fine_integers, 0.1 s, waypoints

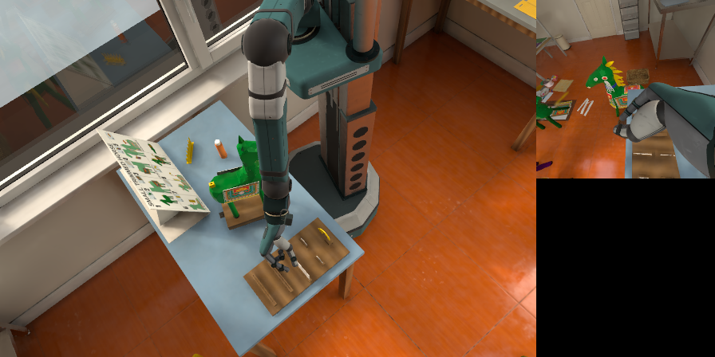R 348 560 1022, -29 68 -67, 93 3 -38, 4, tips 15 33 125, 15 60 126, 7 44 74. Base. Camera 368 881 2108, -5 -48 -88, -92 36 -14
34783,55957,102235,-17495,-15408,-3153,394,1511,3313,12451,1545,6037,12572,669,4379,7387,0,0,0

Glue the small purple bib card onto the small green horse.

34341,55998,102390,-17521,-15443,-3108,415,1530,3320,12454,1523,6107,12582,665,4379,7344,-1424,21,-339
